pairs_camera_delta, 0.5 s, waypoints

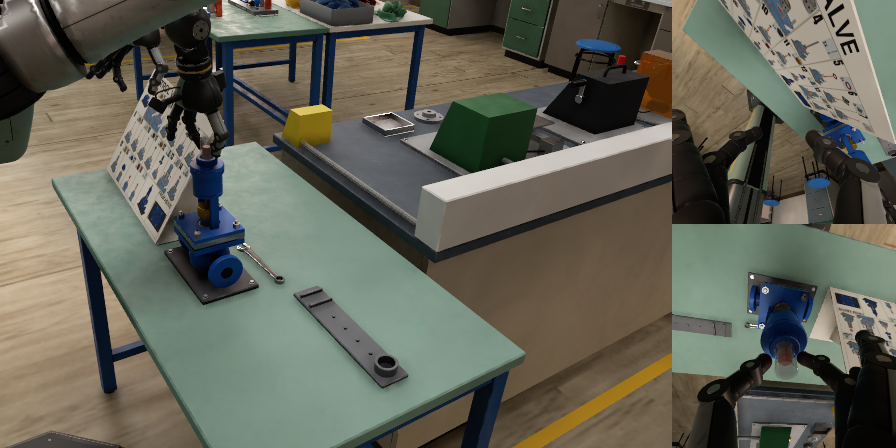R -244 -149 1195, 1 78 62, -75 -40 53, 28, tips 0 -23 144, 23 84 142, 0 22 146, -23 84 142. L -438 -306 1390, -11 96 27, 98 15 -13, 50, tips 0 34 145, 23 -103 129, 0 -33 147, -23 -103 129. Base. Camera 778, 7 -86 -50

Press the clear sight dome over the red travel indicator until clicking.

R: position x=+0 y=-8 z=-4 grip=+3 thumb thumb_x=+0 thumb_y=-1 thumb_z=+0 index index_x=+0 index_y=+17 index_z=-12 middle middle_x=+0 middle_y=+1 middle_z=+0 ring ring_x=+0 ring_y=+17 ring_z=-12 | L: position x=+0 y=+0 z=+0 grip=-1 thumb thumb_x=+0 thumb_y=+0 thumb_z=+0 index index_x=+0 index_y=+1 index_z=+0 middle middle_x=+0 middle_y=+0 middle_z=+0 ring ring_x=+0 ring_y=+0 ring_z=+0 | base forward=+0 left=+0 turn_left=+0.0
